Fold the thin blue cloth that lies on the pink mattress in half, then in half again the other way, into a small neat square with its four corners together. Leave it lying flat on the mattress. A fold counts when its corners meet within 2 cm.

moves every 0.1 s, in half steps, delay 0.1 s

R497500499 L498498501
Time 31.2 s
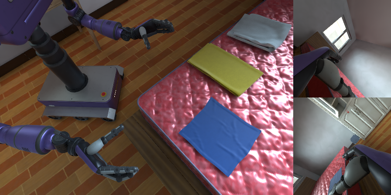C560 R451690291594500534534510406168t526481716i537682718m507683719r478684713l451681680e254672320 L496694478551493414422538451168t526518716i537318718m507317719r478316713l451319680e324695568

Li499500500m500503500
Li496500500m500534497r500518502l500504502
Li493500499m501576474r501572489l503539511
Li492500499m503591433r503601448l510593492
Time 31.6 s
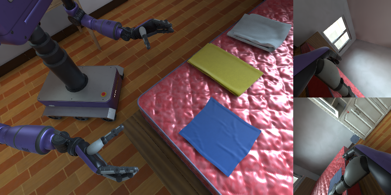C560 R451689290594500534534510406168t526481716i537682718m507683719r478684713l451681680e253672320 L496694478550493414421538451162t526518716i534318718m507343717r478331714l451324683e324695568

Li494499499m503562427r504581408l513602442
Lm503524452r504535428l508560421
Li499500500r501506469l502513442
Lm500501490r500501495l500499480
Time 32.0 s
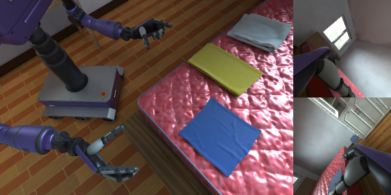C560 R451689290594500534534510406168t526481716i537682718m507683719r478684713l451681680e253672320 L496694478551494414421538451122t526519716i526317717m511424639r482431624l463434618e324695568

Lm500500492r500500496l501500496
Ll501499497
Lr500500496l500498496
Ri498500500m500488500r500497500 Lr500500497l500499498
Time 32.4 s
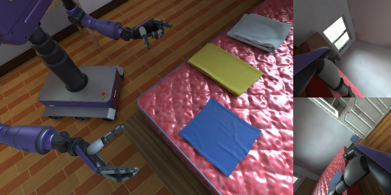C560 R451689290594500534534510406168t526481716i537682718m507683719r478684713l451681680e253672320 L496694478551493414421538451122t526519716i526317717m511424630r483431619l463433607e324695568

Ri495500500m500455491r500466500l501486507 Lr500499498l500500499
Ri492500499m501414458r501411475l506438509 Lr500499498
Ri492500499m503415422r504397424l512396474 Lr500499498
Rm504452434r503436411l511412423 Lr500499499
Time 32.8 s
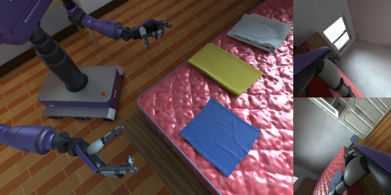C560 R451689290594500534534510407136t526482716i530682718m507605689r478609697l455631691e253671319 L496694478551493414421538451122t526519716i526317717m511424630r483430616l463432605e324695568

Rm502486467r502482445l506460425
Rm501497488r501499484l500496461
Rm500499491r501500496l500504489
Rr501500496l501502494
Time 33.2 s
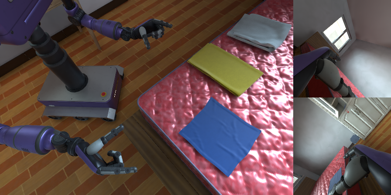C560 R451690290594500534534510406122t526481716i526682717m511576634r482569622l462566610e253671319 L496694478551493414421538451122t526519716i526317717m511424630r483430616l463432605e324695568

Rr500500496l501501495
Rt500503501i500490502r500501496 Lt500497501i500510502
R507498501498494496500t500511501i500481502e523500473 L500492496503500501500t500489501i500519502
R519496505496486495500t500511501i500483501e533484428 L501488493505502502500t500489501i500516501
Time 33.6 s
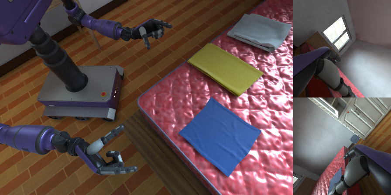C560 R451689291594499534534510407116t526483717i526675719m510576630r483570617l463568604e253671320 L496694478551494414421538451116t526517717i527325719m511424630r483430616l463432605e324695568

R527494508494482496500t500512500i500495500 L501484493506502504500t500488500i500512500
R525496507493480499500t500512500i500497500e546454383 L501486493507502506500t500488500i500512500
R525490507493480499500t500505501i500492501m500500499r500500498e552452391 L501482493506502504500t500487500i500513500
R528490505490480498500t500502500i500497500m501500500r500500499e563450396 L502482490506502504500t500487500i500512500
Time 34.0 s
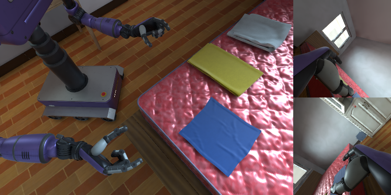C560 R457688294589497546546504411092t526501718i526662719m510576630r483570616l463568604e259662298 L497691476549499413419537454088t526499718i527346719m511424630r483430616l463432605e324695570

R534488508488478498500t500506500i500496500m500500499r500500499e573448400 L502482490509502505500t500488500i500512500
R536488509488474498500t500516501i500489501m500500495r500501496l500501496e581446403 L502480490509502505500t500488500i500512500
R540486512486472497500t500501500i500501500m500500501r500500501l500500501e592440405 L502478488509502507500t500489500i500512500
R541486511483472496500i500506499m500500502r500500502l500500502 L502480488509502507500t500489500i500512500
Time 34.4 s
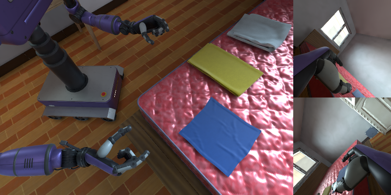C560 R464686297579498561561495421077t527511719i527651720m511577627r483571613l463569602e272650276 L498688474548507412417536458064t526483718i527362719m511424630r483430616l463432605e326694573

R541482511481474497500i500508499m500500503 L504474488509502505500t500490500i500512500
R541484511478474499500 L504476488509502505500t500490500i500505500
R542482513478476499500 L504476488509502505500t500490500i500505500
R542480513476476499500l501500500e584468467 L504476488511504506500t500490500
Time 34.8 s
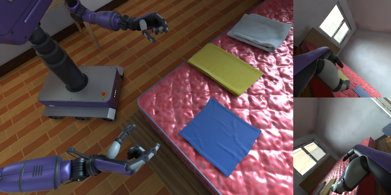C560 R473683301565503576575481436088t526504718i526660719m511576630r483570616l462568604e293636259 L498684471546516413414534461045t526470718i527373719m511424630r483430616l463432605e328693576

R542480513473478498500e576482479 L504476488511504506500t500499500i500504500r500500499l501500499
R544480512472480496500e573488487 L504476488509504505500t501490499i501513498m500499496r500499496l501499496
R543480515472480496500e570492492 L504478488509504505500t500496500i500503500m500499500r500500499l501500500
R544476516471482497500e568494496 L504476488509502505500i499497500m500500502r500500501l500500501
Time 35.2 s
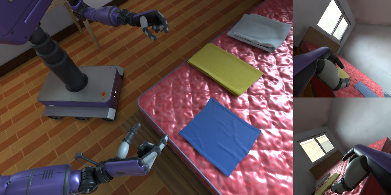C560 R481681306550514585584468456088t526504718i526660719m511576630r483570616l463568604e309631254 L499680468543525413411531466030t527460717i528383719m511424627r483429613l463431602e333692580

R544478516470484495500e566498498 L504476488509502505500
R542476517469484493500e565500501 L505476485509504505500
R543478519469486493500e564502503 L505478485509504507500
R543474521469486493500e565498505 L504476488511504506500
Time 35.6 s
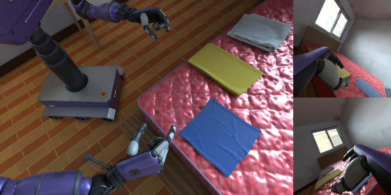C560 R490678310537530588587456478088t526504718i526660719m511576630r483570616l463568604e322629253 L501676465540533415409528469033t526460718i527377719m511424630r483430615l463432604e340691582

R542476523466488492500 L504476488511504506500
R542476523466488491500 L505476487509504505500
R542474523466490491500 L503478486509506505500
R542474523466490491500 L503476486509504507500
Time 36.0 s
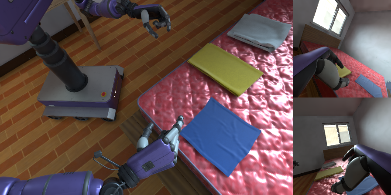C560 R498676314527548584586449501088t526504718i526660719m511576630r483570616l463568604e335626253 L502672463536542417407526473033t526460718i527377719m511424630r483430615l463432604e349689584

R541474526466490491500 L504476488509504507500
R541474526465492489500 L504476483511506506500
R540474529464494487500 L505478485511504506500
R540472529464494487500 L505476487509504507500e568478506
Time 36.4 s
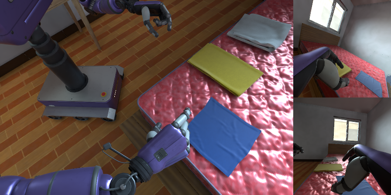C560 R507673318523566572582447522088t526504718i526660719m511576630r483570616l463568604e346619252 L503668460532550419405522477033t526460718i527377719m511424630r483430615l463432604e359687585

R539472531464494487500 L503476486509504507500
R541472531464494487500 L505478485511504506500
R537474532462494488500 L505476485511506506500
R538474534464496487500 L505476487509506507500
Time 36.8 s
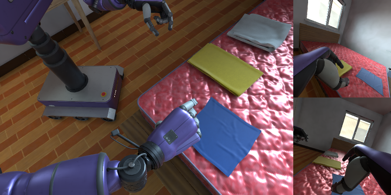C560 R516670322524581554576450542088t526504718i526660719m511576630r483570616l463568604e356612252 L503664457528557423404519480033t526460718i527377719m511424630r483430615l463432604e370684585

R539474536464496487500 L505478487509504507500
R537474537464496487500 L505478485509504507500
R539474536464498487500 L505476485509504507500
R538474538463498485500 L503476486512504508500
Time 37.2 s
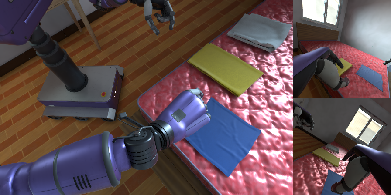C560 R524668327527591531571459557088t526504718i526660719m511576630r483570616l463568604e365603253 L505660454522564426402514483033t526460718i527377719m511424630r483430615l463432604e382680583

R536476539462498486500 L503476486512504508500
R536476539463498485500 L506476484509504507500
R537476541464500487500 L505478485509504507500
R536478539462500488500 L505478485511504506500e558466484
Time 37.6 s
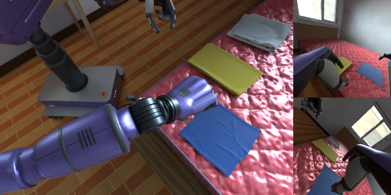C560 R533665331533594506568472567088t526504718i526660719m511576630r483570616l463568604e374593256 L506656451517570431401509486033t526460718i527377719m511424630r483430615l463432604e394675579

R535480542462500488500 L505476485511504506500
R535480542464502487500 L505478487509504507500
R530484541469502487500e568516549 L503480486509504507500
R530486540469502489500e559552553 L504480488509504507500
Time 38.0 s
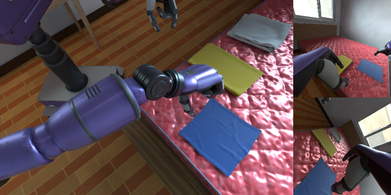C560 R542662335539590479569486571088t526504718i526660719m511576630r483570616l463568604e386588262 L506652448511576436401505489033t526460718i527377719m511424630r483430615l463432604e405669575

R528486536472502490500e558578560 L504480490509502505500
R525490535475502491500e554578562 L504482490506502504500
R521492530477502492500e548560558 L502486490506502504500
R515492526482502493500e541544550 L500488494
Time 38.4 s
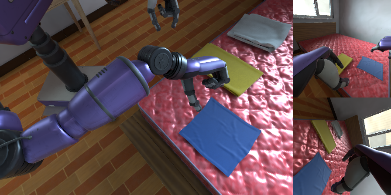C560 R548660339541582461572497570088t527504718i526660719m511576630r483570616l463568604e395599271 L507649446507580440400501490033t526460718i527377719m511424630r483430615l463432604e413664571

R508492518e527528534 L498492496503502501500
Re516518522
hold
hold
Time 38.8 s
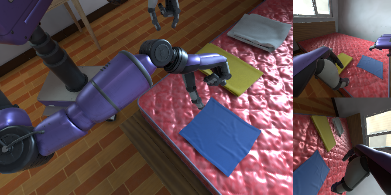C560 R550659341543579456572500569088t527504718i526660719m511576630r483570616l463568604e398604275 L507648445505581442400500491033t526460718i527377719m511424630r483430615l463432604e416661569

hold
hold
R497496503 L497496499
hold
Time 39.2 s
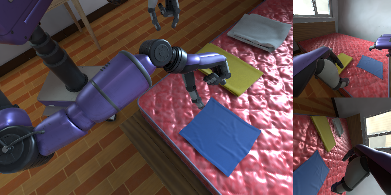C560 R550659341543579456572499569088t527504718i526660719m511576630r483570616l463568604e398604275 L507648445505581442400500491033t526460718i527377719m511424630r483430615l463432604e416661569

R497496503
hold
hold
hold
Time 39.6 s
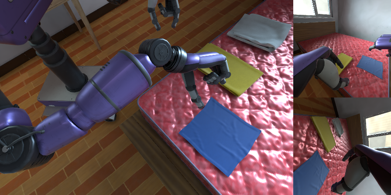C560 R550659342543579456572499570088t527504718i526660719m511576630r483570616l463568604e398604276 L507648445505581442400500491033t526460718i527377719m511424630r483430615l463432604e416661569

hold
R497498503500498500500
R496498506
R495500509501496502500
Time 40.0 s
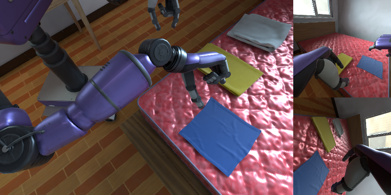C560 R550659342544579456571499570088t527504718i526660719m511576630r483570616l463568604e398604275 L507648445505581442400500491033t526460718i527377719m511424630r483430615l463432604e416661569

R495502513501492502500
R494504518503490501500
R493504520503490501500
R492504523503488503500
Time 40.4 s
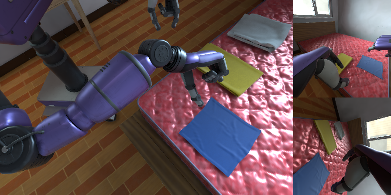C560 R549660346545579460567499574088t527504718i526660719m511576630r483570616l463568604e398604275 L507648445505581442400500491033t526460718i527377719m511424630r483430615l463432604e416661569

R492504527505486502500e511502511
R491502530506486500500e510502509
R490502532506484500500e508504510
R489502535507482501500e508504510
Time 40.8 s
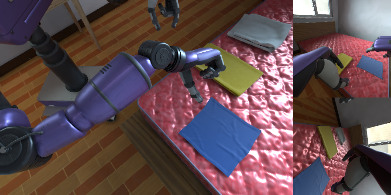C560 R548661352549581467559498581088t527504718i526660719m511576630r483570616l463568604e398604275 L507648445505581442400500491033t526460718i527377719m511424630r483430615l463432604e416661569

R489500537509482501500e508504510
R488498540510482498500e508506510
R489494541510480498500e508506510
R489490541511480495500e508504508
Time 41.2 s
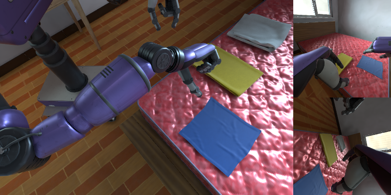C560 R546662362554582479546493588088t527504718i526660719m511576630r483570616l463568604e397603274 L507648445505581442400500491033t526460718i527377719m511424630r483430615l463432604e416661569

R491486541513482495500e508504508
R492482538515482494500e508506508
R495478539514482492500e508506510
R498474536515484489500e508504510
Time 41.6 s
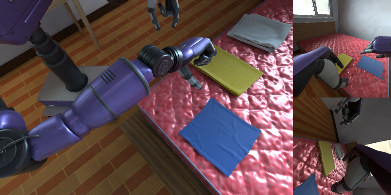C560 R545659372560580494532483593088t527504718i526660719m511576630r483570616l463568604e396602272 L507648445505581442400500491033t526460718i527377719m511424630r483430615l463432604e416661569

R501468532517486489500e508504508
R503464527516490487500e508506508
R507462523516492487500e508508510
R511458517515494485500e508510510
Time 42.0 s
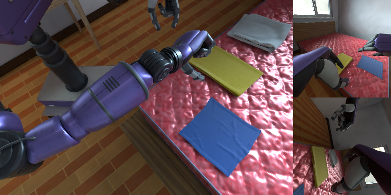C560 R546652380567574508521471593088t527504718i526660719m511576630r483570616l463568604e394601271 L507648445505581442400500491033t526460718i527377719m511424630r483430615l463432604e416661569

R515454509516496482500e506510508
R516456502515500483500e506512508
R522454491514504481500e506516508
R525456483512508482500e506518510
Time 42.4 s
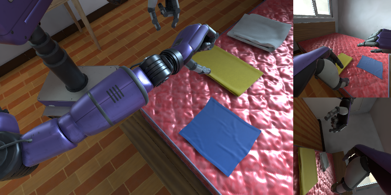C560 R550642382576563517514458590088t527504718i526660719m511576630r483570616l463568604e393599269 L507648445505581442400500491033t526460718i527377719m511424630r483430615l463432604e416661569

R530458472510512483500e505520511
R531458465509514485500e507522512
R531464459507516486500e506522510
R530470457505518487500
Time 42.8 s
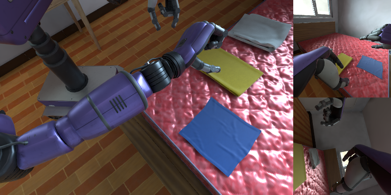C560 R558632374584552515517449584088t527504718i526660719m511576630r483570616l463568604e391598268 L507648445505581442400500491033t526460718i527377719m511424630r483430615l463432604e416661569

R527468456505520487500e507524512
R523470458504520490500e510522513
R522476458501520493500e512516514
R521476461500520496500e515512515
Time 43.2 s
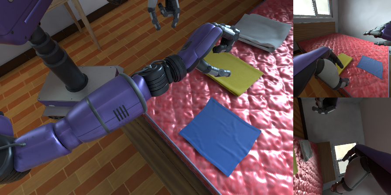C560 R565626364589545504525444579088t527504718i526660719m511576630r483570616l463568604e390597267 L507648445505581442400500491033t526460718i527377719m511424630r483430615l463432604e416661569

R517474467501518497500e518508516
R511478476500516500500e520504516
R510480483501516502500e522502517
R506482489500514504500e523500519
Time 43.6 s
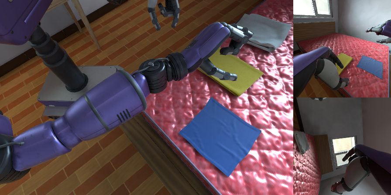C560 R569623356589545493535443574088t527504718i526660719m511576630r483570616l463568604e391596267 L507648445505581442400500491033t526460718i527377719m511424630r483430615l463432604e416661569

R501480493500512504500e523498519
R498484496499510507500e523498519
R497496499498508510500e526498520
R497500499498508510500e526498520
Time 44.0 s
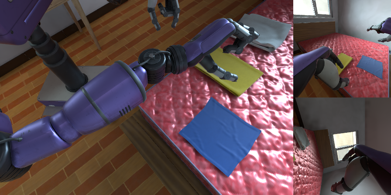C560 R570620353585550485545445571088t527504718i526660719m511576630r483570616l463568604e393593268 L507648445505581442400500491033t526460718i527377719m511424630r483430615l463432604e416661569

R494504496498508510500e526496520
R491512495496508512500e523498519
R491522493495508515500e524500520
R489530494494508516500e524500520
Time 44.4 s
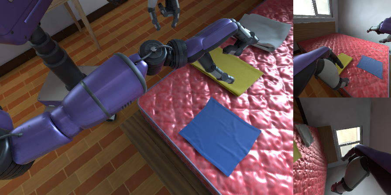C560 R569624352579557478554451569088t527504718i526660719m511576630r483570616l463568604e395591269 L507648445505581442400500491033t526460718i527377719m511424630r483430615l463432604e416661569

R487534490492506516500e524502520
R483540490491506519500e525504522
R481546491491506519500e525506522
R477548492491506519500e525506522
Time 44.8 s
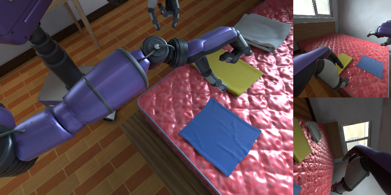C560 R566633349570566471563464569088t527504718i526660719m511576630r483570616l463568604e397591270 L507648445505581442400500491033t527460718i527377719m511424630r483430615l463432604e416661569

R476550489490504522500e525506522
R474548489490504522500e522506521
R473546492491502521500e523508523
R472542495491502519500e523508523
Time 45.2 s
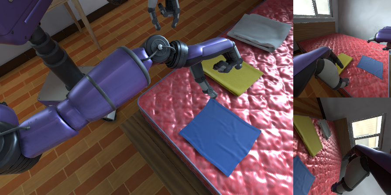C560 R560645346558572463569479569088t527504718i526660719m511576630r483570616l463568604e398591272 L507648445505581442400500491033t527460718i527377719m511424630r483430615l463432604e416661569

R474538494493502518500e522508521
R474534496494500516500e522510521
R477530497493500514500e519508520
R480524498495500513500e520508522
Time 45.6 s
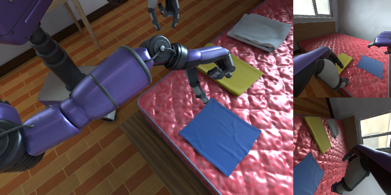C560 R554654344549577458571492570088t527504718i526660719m511576630r483570616l463568604e400592273 L507648445505581442400500491033t526460718i527377719m511424630r483430615l463432604e416661569

R482518499496500510500
R486512497497500508500
R491508499
R496502500502502504500
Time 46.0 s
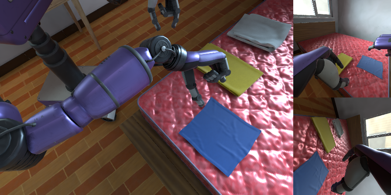C560 R550659344544578456571499570088t527504718i526660719m511576630r483570616l463568604e400592274 L507648445505581442400500491033t526460718i527377719m511424630r483430615l463432604e416661569

hold
R498496501500500500500
hold
hold
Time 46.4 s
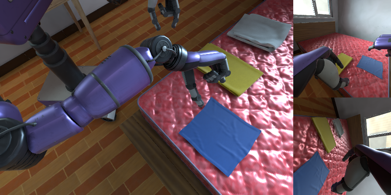C560 R550659344543579456571500570088t527504718i526660719m511576630r483570616l463568604e401592274 L507648445505581442400500491033t526460718i527377719m511424630r483430615l463432604e416661569

R497498499
hold
R497498497
R497498497
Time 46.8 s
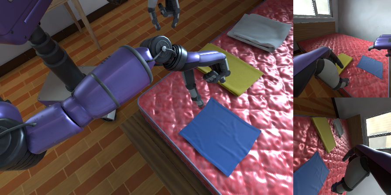C560 R550659344543579456571500570088t527504718i526660719m511576630r483570616l463568604e401592274 L507648445505581442400500491033t526460718i527377719m511424630r483430615l463432604e416661569

hold
hold
hold
R498502501e516522517 L498502501e499510492
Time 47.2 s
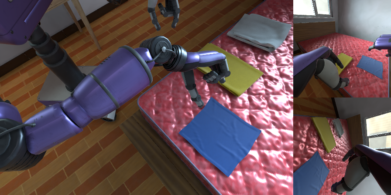C560 R550659343543579456571500570088t527504718i526660719m511576630r483570616l463568604e400592274 L507648445505581442400500491033t526460718i527377719m511424630r483430615l463432604e416661569

R498512501e514544518 L498512501e495526483
R497528499e514562518 L497526499e493542477
R497538499498500501500e514574518 L497534497e494552474
R498542501e516582517 L497540499e494558476
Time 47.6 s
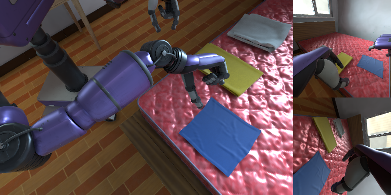C560 R550664343543579456571500570088t527504718i526660719m511576630r483570616l463568604e400599274 L507652445505581442400500491033t526460718i527377719m511424630r483430615l463432604e415666567

R498548501500500500500e516584517 L498548501e493562477
R498552501e513584516 L499552498e491562478
R498546501e515576515 L499546498498500501500e496556480
R499542503e518572516 L498540501e499554483
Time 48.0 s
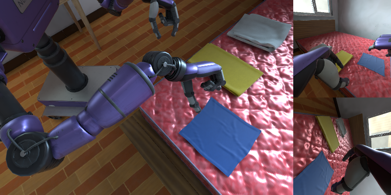C560 R549675343542580457571500570088t527504718i526660719m511576630r483570616l463568604e400615275 L507664445505581442400500492033t527460718i527377719m511424630r483430615l463432604e412680563

R499540503e518570516 L498538501e502552484
R498544501e518570516 L497540499e502552484
R497540499e517566515 L497538499e504550483
R498538501498500501500e517564515 L497540499e504550483
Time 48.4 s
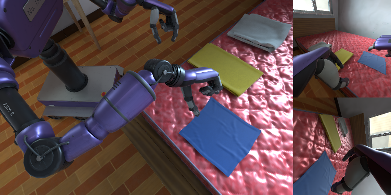C560 R549685343542580457571500570088t527504718i526660719m511576630r483570616l463568604e401630275 L507673445505581441400500491033t526460718i527377719m511424630r483430615l463432604e412692560

R499534503e519564514 L497540499501500502500e505550485
R498540501e517566515 L498542501e505552485
R500542500e516568513 L500540500e502552484
R500538500e516564513 L499536498e503550486
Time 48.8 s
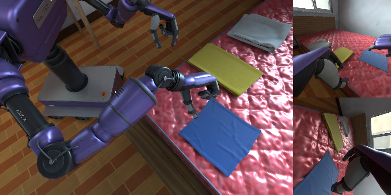C560 R549694343542579456571501570088t527504718i526660719m511576630r483570616l463568604e402643274 L507683445504581441400499491033t526460718i527377719m511424630r483430615l463432604e413703557

R498538501e516564513 L497538499e501550487
R498538501e514564514 L498538501e501552487
R500540500e516566513 L500540500e500552485
R500538500e516566513 L499538498e500552485
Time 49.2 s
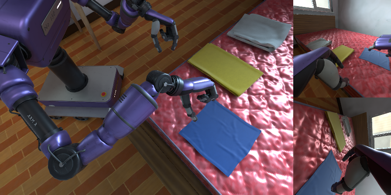C560 R549703343542579456571501570088t527504718i526660719m511576630r483570616l463568604e403656274 L507691445504581442400499491033t526460718i527377719m511424630r483430615l463432604e413714554

R498532501e516564513 L497534499e503550486
R498534501e515564511 L498534501e503550486
R500538500e514566514 L500538500e500552485
R500538500e514566514 L499538498e499552483
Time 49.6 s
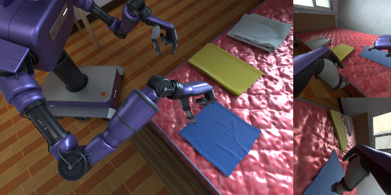C560 R549712343542579457571500570088t527504718i526660719m511576630r483570616l463568604e404668274 L507700445505581441400499491033t526460718i527377719m511424630r483430615l463432604e413726551

R500532500e514568514 L497532499499500498500e498552479
R498526501e515566515 L497526499e501550478
R500520500499502498500e517562515 L500522500e510546476
R500508500e515550515 L500512500e505532476
